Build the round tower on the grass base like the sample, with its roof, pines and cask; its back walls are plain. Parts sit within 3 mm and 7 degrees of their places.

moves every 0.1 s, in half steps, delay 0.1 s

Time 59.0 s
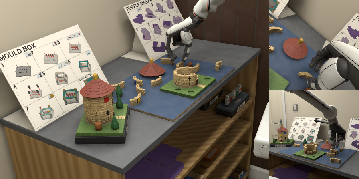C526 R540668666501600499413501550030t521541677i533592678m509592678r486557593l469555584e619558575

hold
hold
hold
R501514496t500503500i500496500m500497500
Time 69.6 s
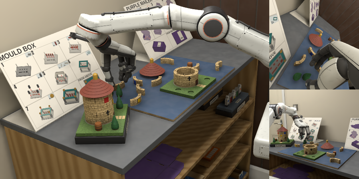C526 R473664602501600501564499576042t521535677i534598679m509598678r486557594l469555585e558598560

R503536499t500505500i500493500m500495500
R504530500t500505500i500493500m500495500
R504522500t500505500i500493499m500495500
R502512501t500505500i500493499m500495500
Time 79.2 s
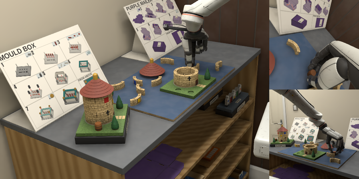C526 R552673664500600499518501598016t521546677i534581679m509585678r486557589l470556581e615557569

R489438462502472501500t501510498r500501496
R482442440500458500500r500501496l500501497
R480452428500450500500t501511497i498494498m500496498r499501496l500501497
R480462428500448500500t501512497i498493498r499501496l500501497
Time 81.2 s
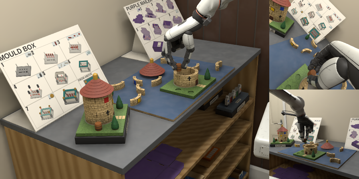C526 R534653606501600502403500524015t521547677i534581679m509585677r485561579l469560572e644553543

R497576486
R501558496
R502530501499500502500
R502510501
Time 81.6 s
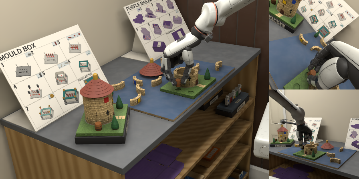C526 R533668603501600500402501518015t521547677i534581679m509585677r485561579l469560572e638553548

hold
hold
R501506498496500499500
R500514496495500496500
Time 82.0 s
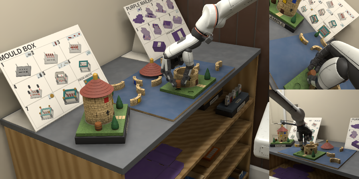C526 R533668603501600500402501518015t521547677i534581679m509585677r485561579l469560572e638553548

R499516497
R500512500
R502510501
R502508501
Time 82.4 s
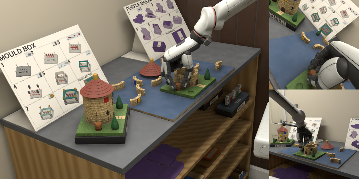C526 R533672603502600498402503518015t521547677i534581679m509585677r485561579l469560572e635553550

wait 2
R501504498t501506499i499496499m500498500
Rt499500500i500499500m500499500
Rt500499500i500501500m500501500
Rt500499500i500502500m500502500
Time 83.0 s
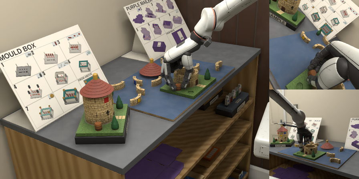C526 R533672603502600498402502517016t521546677i534581679m509585678r485561579l469560572e635553550

R503500499t501498500i500503500m500503500
R502492501t501498500i500503500m500503500
R500470500t501493500i500512500m500508500r500498505l501498504
R489450500t500489499i500516499m500513500l500498504
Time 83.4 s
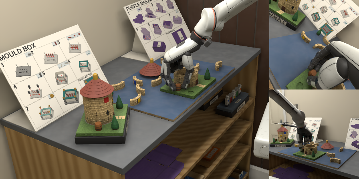C526 R533672603502600498402503517021t521543677i534584679m509588678r485561579l469560572e635553550

R451448501500494500500t500491499m500510500r500497510l501497508
R408460501500488500500m500505500r500499506l500499505
R384478501500486500500t500499500i500501500r500500505l500500504
R378486501499488502500r500500503l501500502
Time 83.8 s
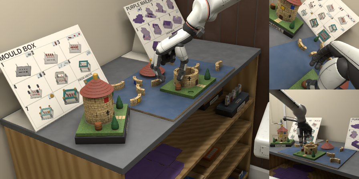C526 R523662603502600498401503513045t521533676i534599678m509599678r486558589l469556580e632553552

R378492501500488504500r500500503l501500502
R377494503500486504500r500500503l501500502
R375496502500486504500r500499502l501500502
R380496502502488505500r500499502
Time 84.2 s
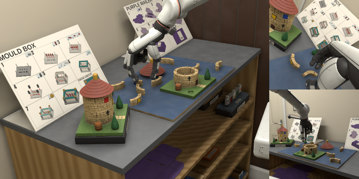C526 R496660603503600499400503503045t521533676i534599678m509599678r486558592l469557582e612557563

R387498500502488507500l501499501
R393502500500488506500l500499501
R423510501500492504500
R449514500500496504500
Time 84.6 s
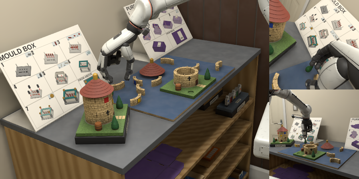C526 R471661604503600499400502494045t521533676i534599678m509599678r486557594l470556584e593566570

R477508500
R495502502500500504500
R502498501
hold
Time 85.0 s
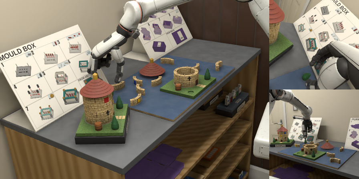C526 R464663604502600500400502492045t521533676i534599678m509599678r486557594l469555584e587570571

hold
hold
R504512501t500505500i500495500m500495500
R504528501
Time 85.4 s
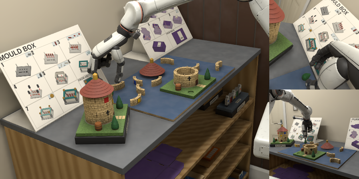C526 R464663604501600500400501492044t521533676i534599678m509599678r486557594l469555584e587570571

R504540500i500495500m500495500
R502538501t500504500i500495500m500495500
R502530501i500495500m500495500
R502522501t500504500i500495500m500495500
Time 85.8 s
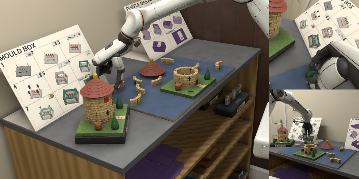C526 R464671604501600500400501492031t521539676i534592678m509592678r486557594l469555584e586571572

R503512499t500504500i500494500m500495500
R503506499t500504500i500494500m500495500
Rt500504500i500494500m500495500
Rt500504500i500494500m500495500
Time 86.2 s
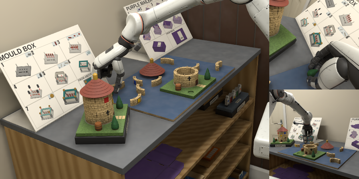C526 R464674604501600500400501492020t521544677i534585678m509586678r486557594l469555584e585572573

Rt500499500i499499500m500499500
Rt500504499i499498499m500499499r500500499
Rt501508498i499497498m500498498r500500496l501501497
Rt501512497i499495498m500496498l501501496
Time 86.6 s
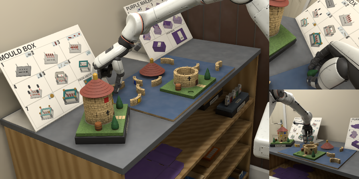C526 R464674604501600500400501492019t521544677i534583678m509584678r486557594l469555584e585572573

Rt501510497r500500496
R504494501t501510497i499494498r500500496l501501496
R511474500500498500500r500500496
R524452498r500501496l501501497
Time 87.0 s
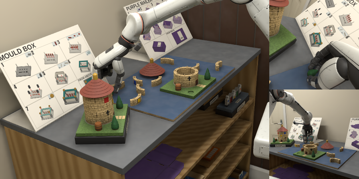C526 R465674604501600500400501492017t521545676i534583678m509584677r486557588l470557579e585572573

R560446495499494502500r500501496l500501497
R597454492500490500500
R619466491500490500500r500501496l500501497
R624478489499490497500
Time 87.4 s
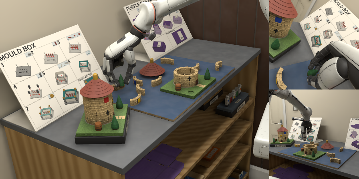C526 R479663602499600500401499486017t521545676i534583678m509584677r486558584l469558576e596564569

R625488487499488497500r500501497l500501497
R625490487499488497500
R625490487500488496500r499502498
R626492488498486495500
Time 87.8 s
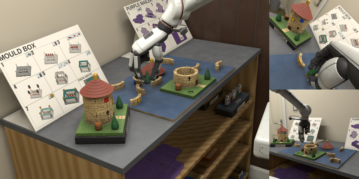C526 R506660600498600501402499479017t521545676i534583678m509584677r486559580l469559573e616556562

R624494489498488495500
R626500488498488495500
R619512490500488496500
R602528491500490496500
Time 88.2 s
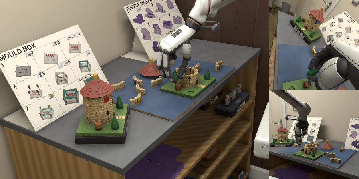C526 R533660597498600500405498470017t521545676i534583678m509584677r486560580l469559572e633553552

R567540493498494495500
R531542497498496495500
R511530500
hold
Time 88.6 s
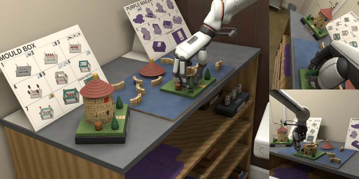C526 R545668596499600500406499466017t521545676i534583678m509584677r486560580l469559572e638553547

hold
hold
hold
hold
R499500502
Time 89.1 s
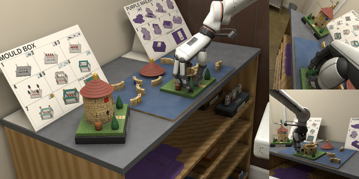C526 R545668596500600500406500466017t521545676i534583678m509584677r486560580l469559572e637553548

hold
hold
R500498500
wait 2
R502506501
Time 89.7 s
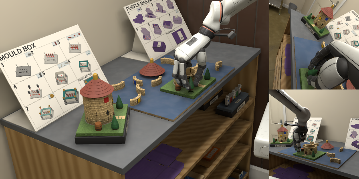C526 R545668596500600500406500466017t521545676i534583678m509584677r486560580l469559572e637553548

R503514499503500499500
R503516499
R501512498
R500510500
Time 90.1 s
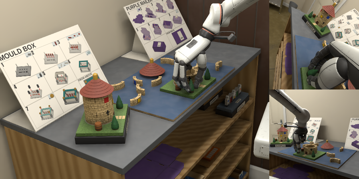C526 R545671596501600501406501466017t521545676i534583678m509584677r486560580l469559572e636553549

R502508501
hold
hold
R501502498t501507498i499496499
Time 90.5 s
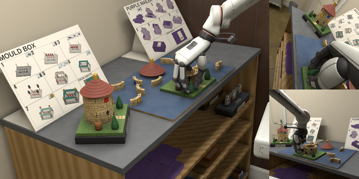C526 R545672596501600501406501466017t521545676i534583678m509584677r486560580l469559572e635553550

Rt500502500i500499500m500499500
Rt500499500i500501500m500501500
Rt500499500i500501500m500502500
R502500501t500498500i500502500m500502500
R500492500t500498500i500503500m500503500
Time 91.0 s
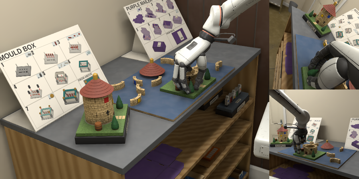C526 R545672596501600501406501466020t521543676i534584678m509586678r486560580l469559572e635553550

R500472500t500495500i500508500m500507500r500499502l500499502
R497450501t500490500i500514500m500512500r501496504
R486424503t501492500r500498508l501497507
R466416506500498500500l501499504
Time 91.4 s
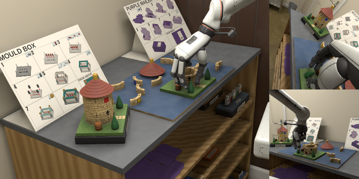C526 R544665596501600501406501466038t521536676i534595678m509595678r486557583l469558574e638553547

R432436515498496499500r500500505l501498507
R404470522498496499500m500501500r500500503l501499506
R390502525498496499500r500500503
R391522523499494502500r500500503
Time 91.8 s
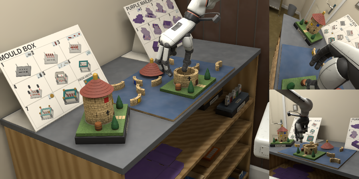C526 R528654599502600500407502464045t522533676i534599678m509599678r486557590l470556583e633553552

R393534524r500500503l500500501
R393538524500496504500r500500503
R402540521500496504500
R415540517500496504500
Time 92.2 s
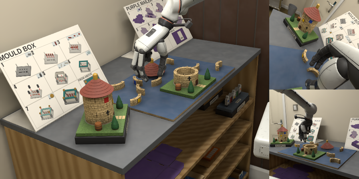C526 R505661604502600500408502460045t522533676i534599678m509599678r486557593l469556584e613557566

R437536513
R463530507
R483516504500500504500
hold
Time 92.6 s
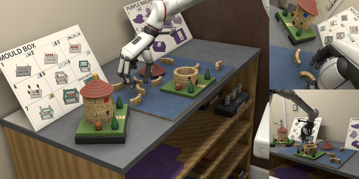C526 R493668607502600500409501458045t522533676i534599678m509599678r486557594l469556584e600563573

R502500501
hold
hold
hold
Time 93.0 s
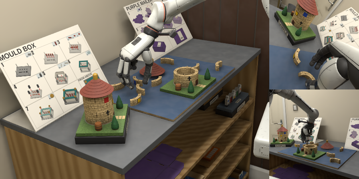C526 R493669607501600500409500458045t522533676i534599678m509599678r486557594l469556584e600563573

R502502501t500504500i499494500m500495500
R504504500
R504508500t500504500i500494500m500495500
R502508501t500503500i500494500m500495500
R502512501t500503500i500494500m500495500
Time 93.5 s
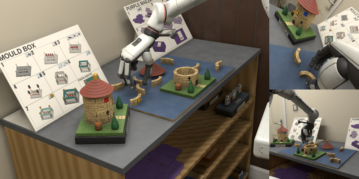C526 R493670607500600500409500458036t522537676i533593678m509594678r486557594l469556584e600563574

R503514499t499503500i500494500m500495500
R503516499t499504500i500494500m500495500
R503516499t500504500i500494500m500495500
R502512501t500504500i500494500m500495500
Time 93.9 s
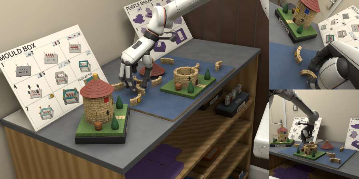C526 R493673607500600500409500458025t521541676i534586678m509588678r486557594l469556584e599564574

Rt500504500i500494500m500495500
Rt500504500i500494500m500495500
Rt500504500i500494499m500495500
Rt500504500i500494499m500495500
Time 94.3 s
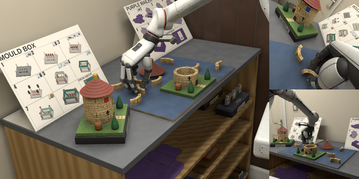C526 R493675607500600500409500458013t521546676i534579679m509582678r486557594l469556584e598565575

Rt500505500m500495500
Rt500499500i499500500m500495500
Rt500503499i499498499m500499499
R503500499t501508497i499496498m500498498r500500497l501500498
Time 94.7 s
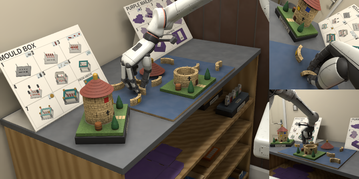C526 R493675607500600500409500458008t521547677i534575678m509577679r486557594l469556584e598565575

Rt501514496i499494498m500497497r500500496l501501496
Ri498494498m500496498r500500496
R502494501500502500500r500500496l501501496
R511476504500508500500i498493498m499495498r500500496l501501497
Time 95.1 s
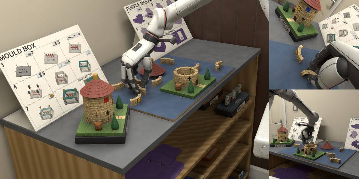C526 R493675607500600500409500458006t521549676i534575678m509577677r486557590l470557581e598565575

R525456512500518500500r500501496l501501497
R549446523500534500500r500501496l500501497
R568452530500546500500
R576458535500554500500r499501496l500501497
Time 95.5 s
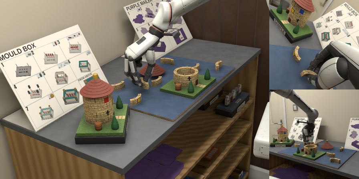C526 R498667610500600499404500472005t521549676i533575678m508577677r486558585l470558577e606560571

R578464536501556498500
R575470535501552498500r499501497l500501497
R569472532503548499500
R567476532503548499500r500502498
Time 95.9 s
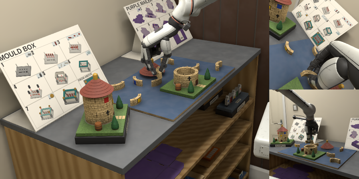C526 R514660617499600499401500512005t521549676i533575678m508577677r486558582l469559574e622554560

R560480529501544496500
R556484528501540496500
R548490525501534496500
R539498517501526498500
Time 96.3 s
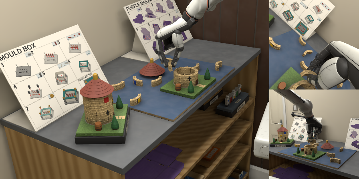C526 R528655624499600499410500545005t521549676i533575678m508577677r486560580l469559572e633553552

R524506511501516498500
R511508506501508496500
R504504501
hold
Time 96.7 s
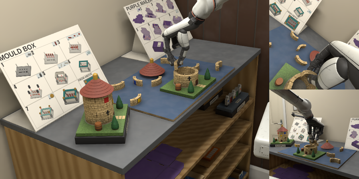C526 R533656626500600499418500557005t521549676i533575678m508577677r486560580l469559572e636553549

hold
R504498501502510507500
R503498503503518514500
R504504501502514511500
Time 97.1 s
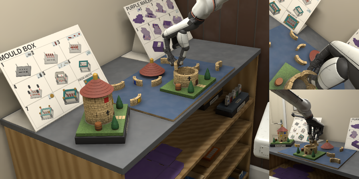C526 R533656627499600500419499559005t521549676i533575678m508577677r486560580l469559572e636553549

R502512501
R502512501
R502510501
R500508500
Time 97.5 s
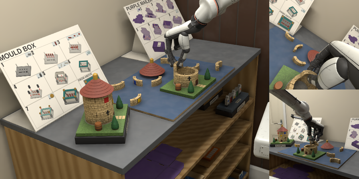C526 R533658627493600501423494564005t521549676i533575678m508577677r486560580l469559572e638553548

R500506500
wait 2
R502502501t500506499i499496499m500498499
Rt500499500i500499500m500499500
Ri500501500m500501500
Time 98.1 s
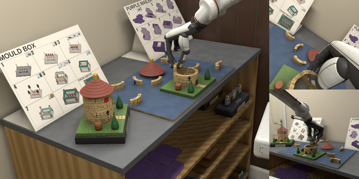C526 R533659627493600501423494564006t521548676i533575679m509577678r486560580l469559572e637553548

Rt500499500i500502500m500502500
Rt500498500i500503500m500503500
R500494500t500497500i500503500m500503500
R498474499t500492500i500514500m500510500r500500504l501498503
R492456499t501492500i500516500m500512500r500498505l501496505
